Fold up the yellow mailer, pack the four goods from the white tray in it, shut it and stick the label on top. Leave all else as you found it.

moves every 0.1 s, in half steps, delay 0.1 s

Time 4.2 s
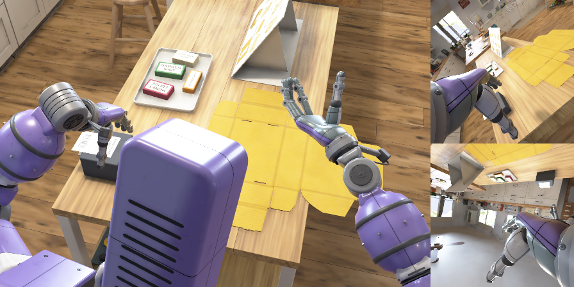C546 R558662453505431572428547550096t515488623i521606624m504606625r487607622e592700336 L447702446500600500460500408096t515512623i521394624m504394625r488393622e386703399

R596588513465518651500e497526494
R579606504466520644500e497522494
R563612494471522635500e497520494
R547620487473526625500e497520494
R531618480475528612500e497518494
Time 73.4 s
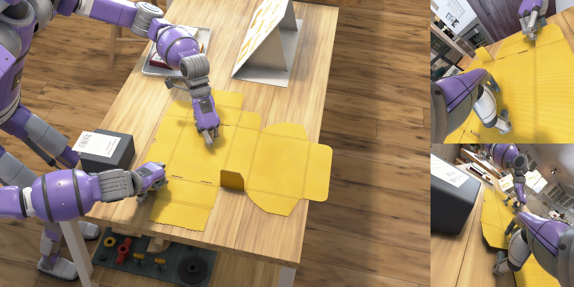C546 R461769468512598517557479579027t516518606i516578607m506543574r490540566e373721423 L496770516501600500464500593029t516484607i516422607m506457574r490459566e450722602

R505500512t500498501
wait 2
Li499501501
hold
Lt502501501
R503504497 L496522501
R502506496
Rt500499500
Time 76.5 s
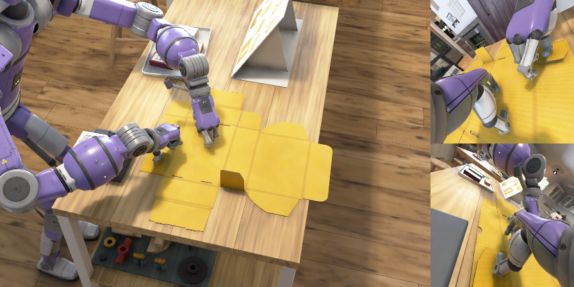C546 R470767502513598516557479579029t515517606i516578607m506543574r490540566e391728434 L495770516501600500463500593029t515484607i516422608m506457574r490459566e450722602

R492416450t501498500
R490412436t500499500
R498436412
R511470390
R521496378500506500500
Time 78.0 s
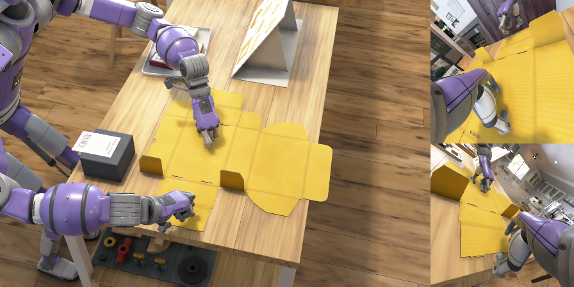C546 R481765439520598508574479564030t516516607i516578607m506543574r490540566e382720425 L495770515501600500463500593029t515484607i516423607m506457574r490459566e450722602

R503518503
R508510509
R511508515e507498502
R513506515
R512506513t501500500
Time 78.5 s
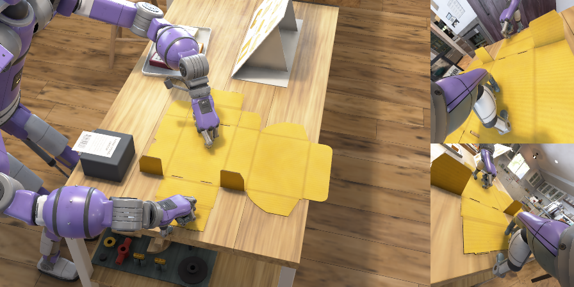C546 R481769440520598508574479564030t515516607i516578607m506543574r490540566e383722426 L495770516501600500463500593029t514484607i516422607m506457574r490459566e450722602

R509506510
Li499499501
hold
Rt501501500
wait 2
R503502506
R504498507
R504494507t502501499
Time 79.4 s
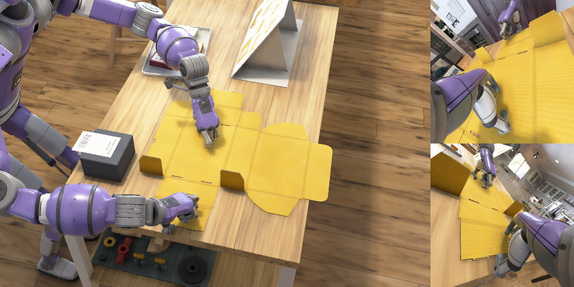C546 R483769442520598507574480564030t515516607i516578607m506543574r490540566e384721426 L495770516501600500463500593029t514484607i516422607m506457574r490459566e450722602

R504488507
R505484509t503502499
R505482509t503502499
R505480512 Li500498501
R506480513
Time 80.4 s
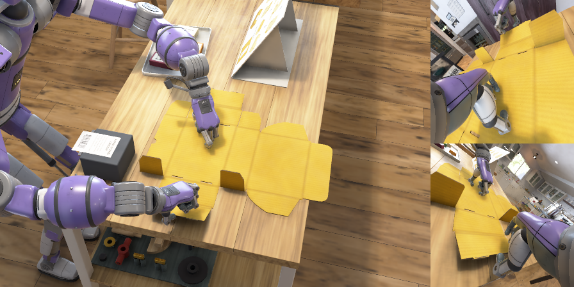C546 R483760444521598507574480564029t515516607i516578607m506543574r490540566e384718425 L495770516501600500463500593029t514484607i516422607m506457574r490459566e450722602

R509488527t504502499
R503512503
R497540476t504501499 Lt501501501
R496560466 Li499499501
R496564471t503499499
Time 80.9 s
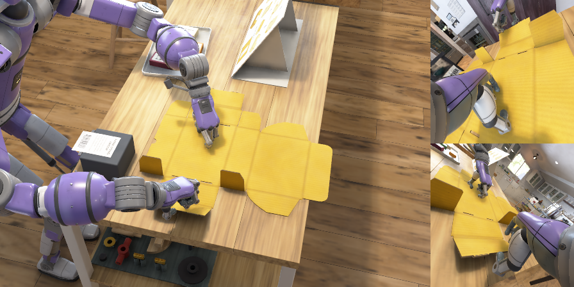C546 R483759444520598507574480564028t517518606i516578607m506543574r490540566e385718425 L495770516501600500463500593029t515483607i516422607m506457574r490459566e450722602

R499548490t502499500
R504528504500502500500t500498500
R505512514t497498500
R506506516t497498500
R504504510t497499500
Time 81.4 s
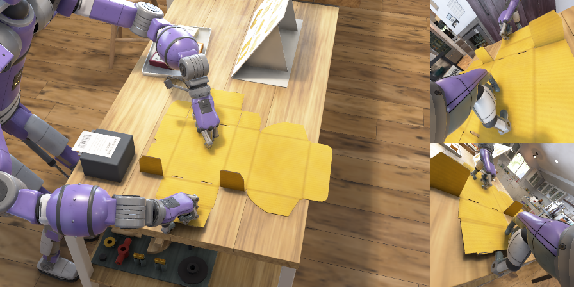C546 R483769442520598508574479563028t518517606i516578607m506543574r490540566e384722427 L495770516501600500463500593029t514484607i516422607m506457574r490459566e450722602

R504504504 Lt501502501
Rt499499500
hold
R503504500
R504504507e500494497
R505500514
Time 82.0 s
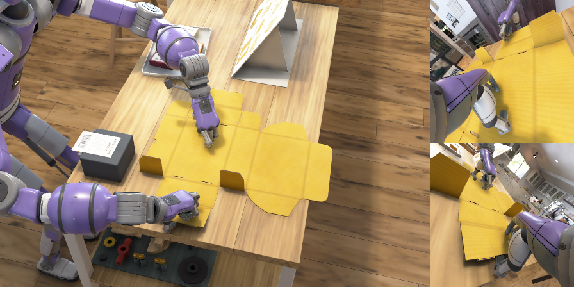C546 R483769444520598508575479563029t515516607i516578607m506543574r490540566e385722427 L495770516501600500463500593029t514484607i516422607m506457574r490459566e450722602

R509484524t501499500
R511464530
R513440535t501500500
R511426539
R514422545
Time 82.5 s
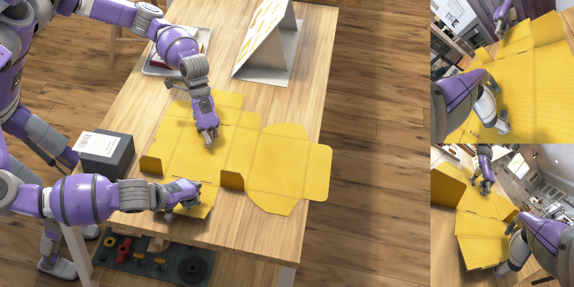C546 R485762450520598508575480563031t515515607i516578607m506543574r490540566e386719426 L495770516501600500463500593029t514484607i516422607m506457574r490459566e450722602

R516426553t501501500
R517438563
R519444575 Lt501501501
R522458583t502502499
R522470580e539492519
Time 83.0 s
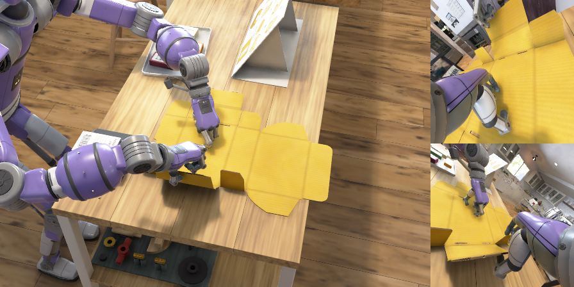C546 R488743464520598507574480564031t514515608i516578607m506543574r490541566e392714427 L495770516501600500463500593029t514484607i516422607m506457574r490459566e450722602

R509484522e510490502
R492488456t504503498r500499499e480488483
R483488416r500498499
R483488413r500499500
R489478440t500499500
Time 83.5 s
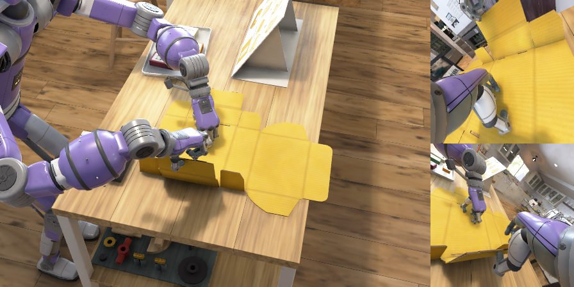C546 R488737465521598508574479563028t517518606i516578607m506543574r490540566e393711426 L495770516501600500463500593029t515484607i516422607m506457574r490459566e450722602

R494468467t499498500r500501500
R501478486
Rt498499500 Li499499502
Rt499499500
R503502500
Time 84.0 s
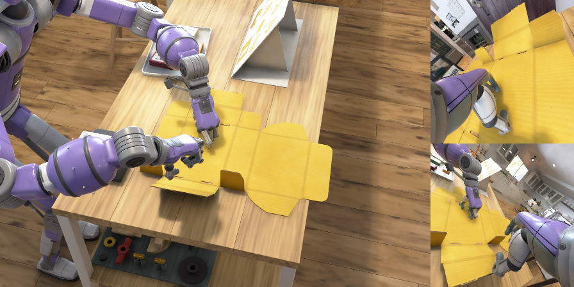C546 R486732456520598508575479563029t516517607i516578607m506543574r490540566e390709424 L495770516501600500463500593029t515484607i516422608m506457574r490459566e450722602

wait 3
R503500500
hold
hold
Li500498501
hold
R506500522499496501500t499494507i499505508 L501500504
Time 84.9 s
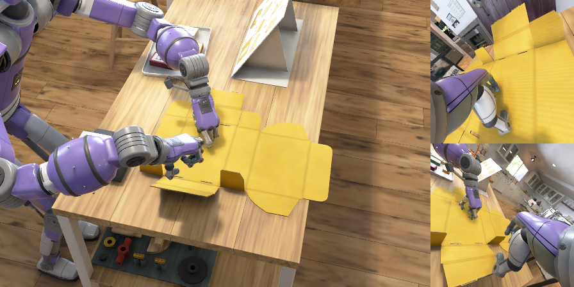C546 R486732456520598508575479563029t516516607i516578607m506543574r490540566e390709424 L495770516501600500463501593029t515484607i516422608m506457574r490459566e450722602

R514494563495492507500t499490513i499511516 L508462509500498500500
R517488596491488511500t499486515i500512515 L529432523496490498500e510466523
R513484607490486512500t501484510i501515508 L556428544490482495500t501499499i500501499
R513484607491484511500t501488505i500510503e569480543 L579446560489476494500
R516486607491484511500t501495501 L590460566488472492500
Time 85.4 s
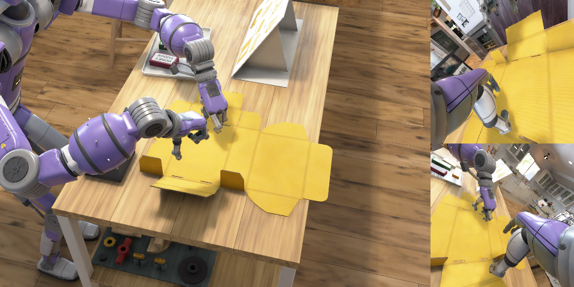C546 R489730476512599503569489571058t516497624i515598625m506543574r490540566e401708429 L504758522503600496455505589030t516484607i516421608m506457574r490459566e451717606

R514500598490486509500t499498500 L592468568488472492500
R513522591491488508500 L593470569488472490500
R510550570493490507500 L594468571488470490500
R505576538 L593468569488470490500
R502570514 L573476553490476492500
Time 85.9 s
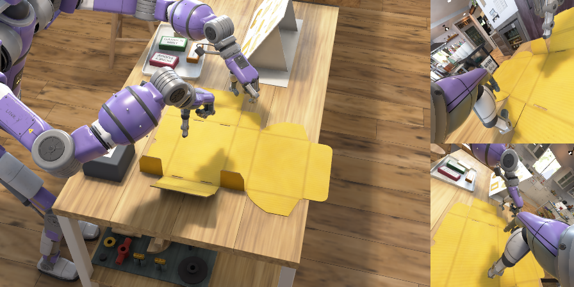C546 R492735498504600496561500579063t515494624i515600625m506543574r490540566e416706443 L529749540512598487435518573029t516484607i516422608m506457574r490459566e451714611

R500540503 L537488526
hold
hold
hold
R500500500
hold
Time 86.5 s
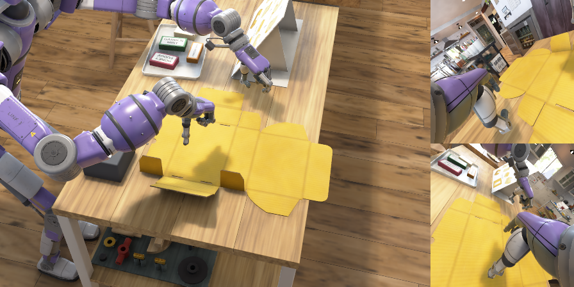C546 R492742499505600497561500579063t515493624i515600625m506543574r490540566e415711444 L536747545516598485430522567029t516484607i516422608m506457574r490459566e451712611

R499498501
hold
hold
R499500499
hold
R500506500 L500506500
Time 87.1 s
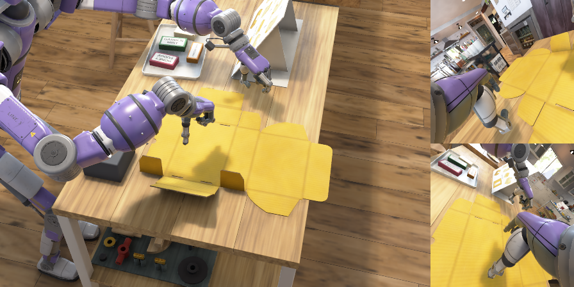C546 R492742499505600497561500579063t515493624i515600625m506543574r490540566e415711444 L536747545516598485430522568029t516484607i516422608m506457574r490459566e451712611

R501540501 L501538499
R500576503e491526502 L503570500
R501594501e488536505 L503584500
R500590500 L500576500
R499572501 L500560503
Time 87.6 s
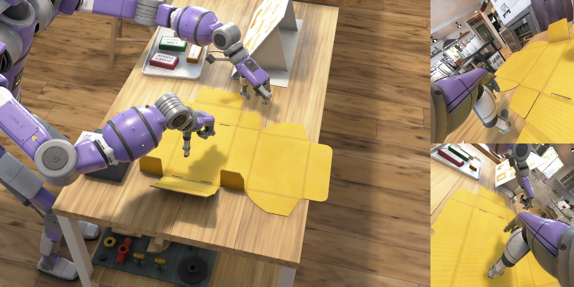C546 R492757499504600497561500579063t515493624i515600625m506543574r490540566e414715444 L536761545516598485430522568029t516484607i516422608m506457574r490459566e450717609

R500546500500500500500 L500544506e496512496
R500528500 L500528503e497504497
R500524500 L500518500
R499518499t500502501i500501500 L501508489
R499518499t500507502i500497501m500500499r500500499 L504506480500502500500
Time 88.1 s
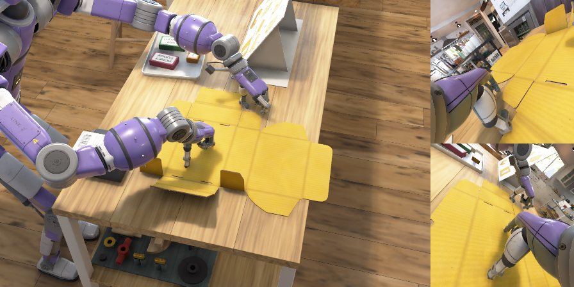C546 R492766500505600497561499579064t514492624i514599626m506543574r490540566e412720446 L536769545516597485430522567030t516484607i516422608m506457574r490459566e449720607

Rt501512502i501492502m500500497r500500497 L505506479
Rt501516502i501487502 L505506482
Rt501519503i501485503m500500497r500500497 L503506489
Ri501486502m500500497r500500497
Rt501514502i501490502m500500497
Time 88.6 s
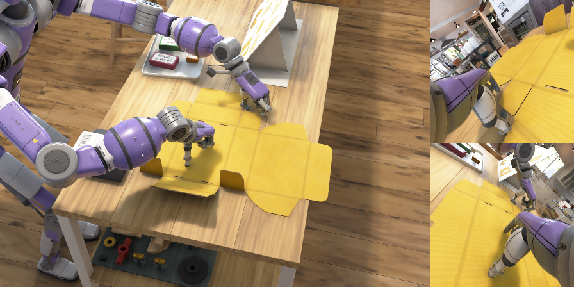C546 R492766500505600497561500579060t514495625i514596626m506544571r490540562e412721446 L537769542516598485430522568030t515484607i516422608m506457574r490459566e450720604

Rt501512501m500500497r500500497 Lt502500500
Rm500500497 L500504494
Rt501512502m500500497r500501497 L500500494
Rt501510502i501497501m500500497 L500496494t503500500
Rt501508501i501499500m500500497r500501498 L500490492
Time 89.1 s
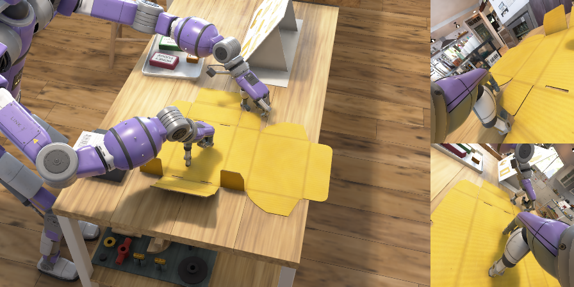C546 R492766500505600497561499579057t514496625i515592627m506544566r490541558e412721446 L537769542516598485430522568030t514484607i516422608m506457574r490459566e450720604

Ri501500500m500501498r500501499 L500486492
R497522497t501508501i500498500r500501499 L500482492
Rt501506501i500499500 L499480490t504499499
Rt501504501i500501500m500500501r500500501 L499478487t505499499
Rt501502501i500502500m500500502r500500502 L498478486
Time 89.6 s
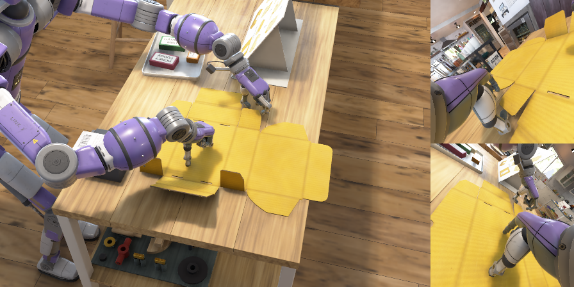C546 R492766500505600497561499579058t514496625i515594627m506545563r490542556e412721446 L537765541516597485430522568030t514484607i516422608m506457574r490459566e451719605

Rt501501500i501503499m500499504r500499503 L498478483
Rm500499504r500499503 L498480483
Rt501506501i501499500 L497478479t505500500
Rt501506501m500501500r500501500 L497482479
Rt501505502i501501500r500500499 L502500496
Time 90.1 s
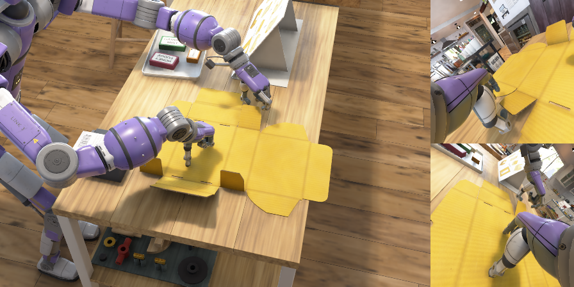C546 R493766500505600497561499579058t514495624i514593627m506543568r490541560e412721446 L536758539516597485430522568029t516483607i516422608m506457574r490459566e451717605

Rt501504501i501502499 L506524519
L509548530
Rt501508501i501497500 L507558526
Rt501511502i501494501m500500498r500501499 L504548510t498501500
Rt501510502i501496501m500500497r500501498 L500524492t497501500
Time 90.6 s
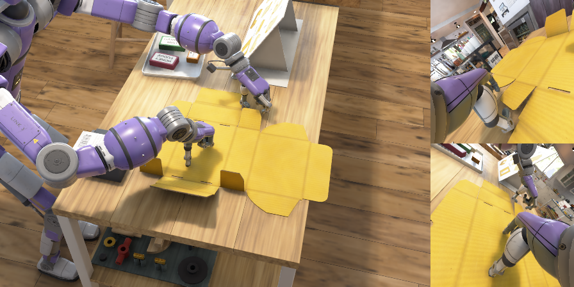C546 R492766500505600497562500579058t514496625i515592627m506544567r490541559e412720446 L537767543516597484430522568029t520484607i516422608m506457574r490459566e450720605

Rt501509501r500501498 L498510483t497500500
Rm500500498r500501498 L498506483t498500500
Rt501510501 L499504487
Rt501509502
Rt501507501i500498500
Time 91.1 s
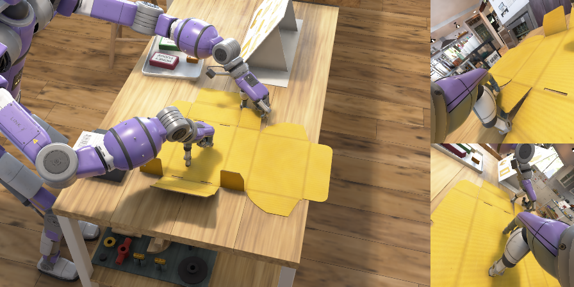C546 R492766500505600497562499579058t514496625i515593627m506545563r490543556e412720446 L536769540516597485430522568029t515484607i516422608m506457574r490459566e450721603

Rt501506501i500499500
Rt501507501i501498500 L501502499500500497500
Ri501499500 L498502491503504492500t501500500
Rt501506501i501500500 L494498481506510483500
Rm500500501r500499501 L491486476510512475500e496498517
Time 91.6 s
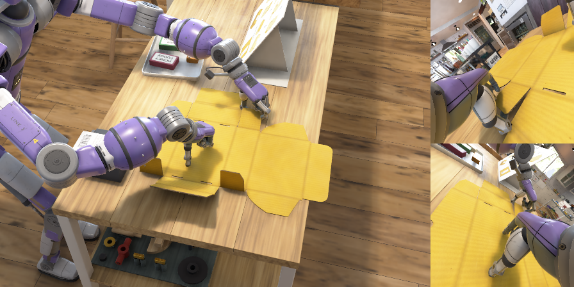C546 R492766500505600497561499579058t514495625i515592627m506544563r490543556e412720446 L536769539520597486433524570029t515484607i516422608m506457574r490459566e450721603

Ri501501500 L490470471510512472500t502501500
Rt501505501 L489452464507514472500
Rm500500501r500500501 L486448455507512475500
Ri500501500m500500502 L487454447505508485500t501500500
Rt501504501r500500501 L486466437
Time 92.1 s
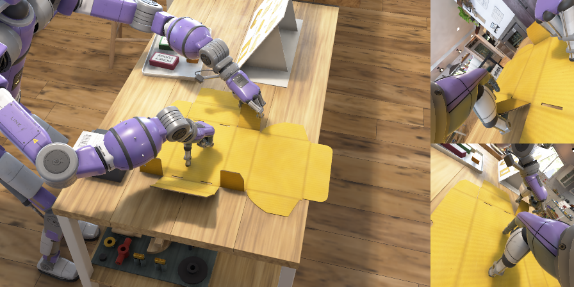C546 R492766500505600497562499579058t514496625i515593627m506544565r490542557e412720446 L533758530541591490448532579030t517485607i516422608m506457574r490459566e449721607

Rr500499501 L486484431500500500500t500499500
Ri501501500 L485504430
L485524433
Rt501505501i501499500 L487540441
Rm500500499r500501500 L489550456t500500499
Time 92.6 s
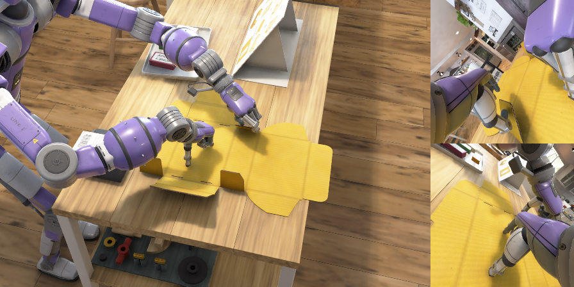C546 R492766500505600497561499579058t514496625i515594627m506545566r490541558e412720446 L529758513541590490449532579029t516484607i516422608m506457574r490459566e451723596

Rr500501499 L494552470
Rt501504501i501500500 L498536486
Rt501502501i501501500m500500501r500500501 L500516494
Rt501501500i500502499m500499502r500499502
Rt501500500i500503500m500499503r500499503 Lt502501500
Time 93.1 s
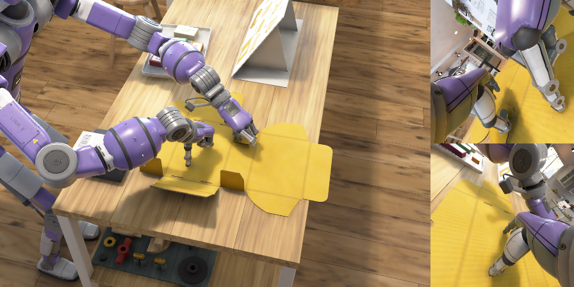C546 R492766500505600497562499579058t514496625i515594627m506544566r490542558e412720446 L528765507541590490449532580028t515483606i516422608m506457574r490459566e449727589

Rt501501500i501502500 L504504502t502502500
Rt501501500m500500502 L508476515
Rt501500500i500502499m500500502r500500501 L510444532499498501500t503502501
Rt501503501i500499500 L516416547497496508500e518456546
Rt501504501m500500499 L516414562495492518500t499500500
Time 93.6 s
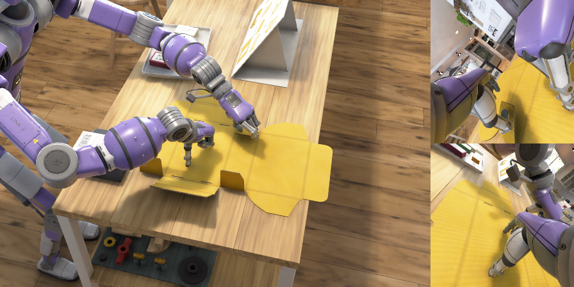C546 R492766500505600497561499579059t514495625i515596626m506543570r490541561e412720446 L529758512540591490448532579030t517484607i516422608m506457574r490459566e450725593

Rt501502500i501500500 L495436580492488527500
Rt501501500m500500499 L467466598489486529500
Ri500501500m500500501 L444490599490494528500
Rt501500500i500502500m500500502r500499501 L432500592495506524500
Rm500500502 L416512577496524517500
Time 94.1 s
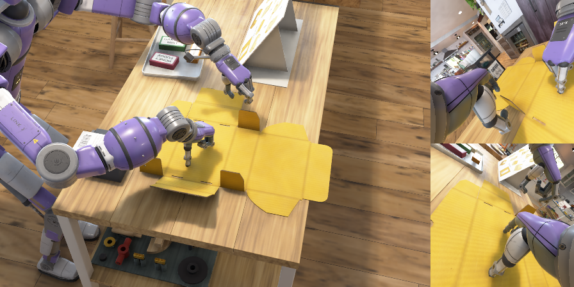C546 R492766500505600497561499579059t514495625i515596626m506543569r490541562e412721446 L521746534521597485436525572030t516484607i516422608m506457575r490459566e449718612

Rm500500502r500500502 L402522565498540510500
Rt501501501i500501500r500500501 L396528552501550504500e448488580
Rt501503501i500499500m500500499 L397530545503552503500
Rt501504501i500498501m500500498r500500498 L397536545503552503500
Rt501508501i501494501m500500497r500500497 L408542541501548504500
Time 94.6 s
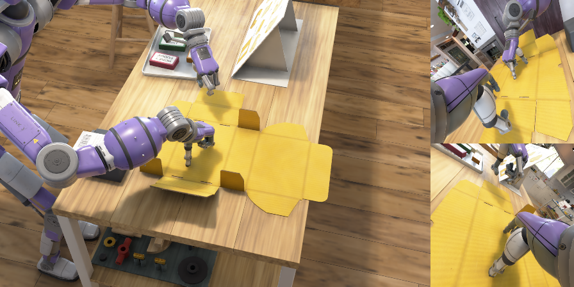C546 R492766500505600497561499579059t514496625i514596626m506543570r490541563e412720447 L494751549509598480465522591030t516484607i516422608m506457575r490459566e436715634

Rm500500497 L434560528500536503500
Rt502510501i501493501m500500497r500500497 L462572515500522503500
Rm500500497 L484566509
Ri501496501m500500497r500501497 L495550507
Rt501509502 L500534503500502500500
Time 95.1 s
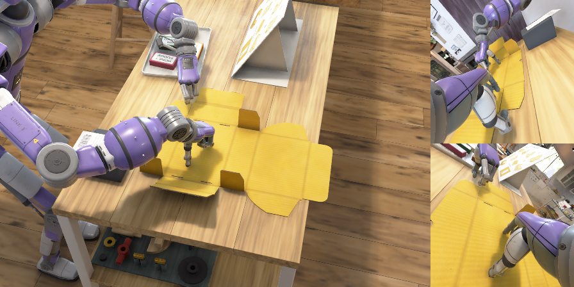C546 R493766500505600497561499579058t514495624i515593627m506544566r490541559e412720447 L481766555503598479486521597030t516484607i516422608m506457575r490459566e428718640

Rt501507501i500498500m500501498 L503518497
Rt501506501i500499500m500501499r500501499 L505508487
Rm500501500r500501500 L504506480
Rm500500501 L505506479
Rt502505501i501500500r500500501 L505506482
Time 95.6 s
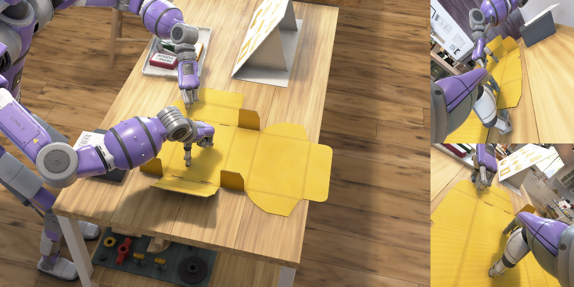C546 R492766500505600497561500579059t514495624i514594627m506545564r490543557e412720447 L482769553503598479487521597030t516484607i516422608m506457575r490459566e428721638

Rm500500502
Ri501501500r500499502
Rt501504501m500500502
hold
Rr500500501 Lt500499500
hold
Rt501504501 L502504496
Rt501505501i500499500 L500500494
Rr500500499 L499496493
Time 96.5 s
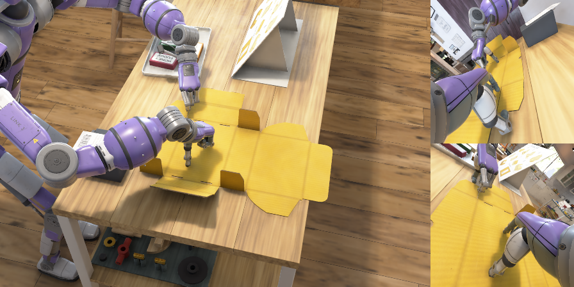C546 R492766500505600497561500579059t514495625i515595627m506544567r490542560e412720447 L482769552503598480487520597030t516485607i516422608m506457575r490459566e429721637

Rt501506501i500498500m500500499 L500492492t501498499
L500486492
Ri501499500r500500499 L500482492e506488503
Rm500500499 L500480492t500497499
L499480490
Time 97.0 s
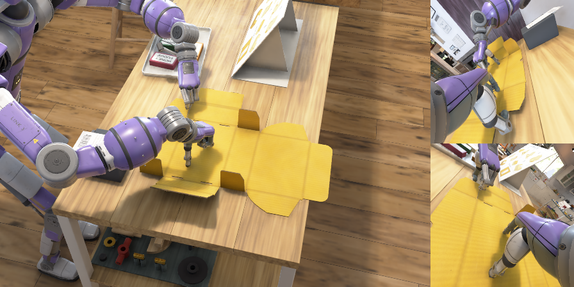C546 R492766500505600497561499579059t513495624i514593627m506544566r490542558e412721446 L482766551503598480487521597030t516485607i516422608m506457575r490459566e430720637

L499480487
L499478484t501497498
L498476483
L498478480
L499482487t500501501
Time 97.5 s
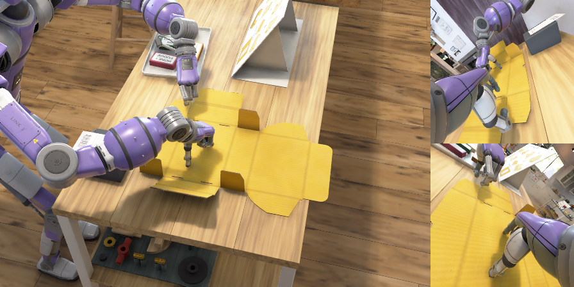C546 R493766500505600497561499579058t513495624i515593627m506544565r490542558e412721446 L481760548503598479487521597027t517482606i516422608m506457575r490459566e431718637

L503498506t499502501
Rt502505501i501501500m500500501 L507520526t499502501
L510544534
L509556527
Rr500500501 L505546509
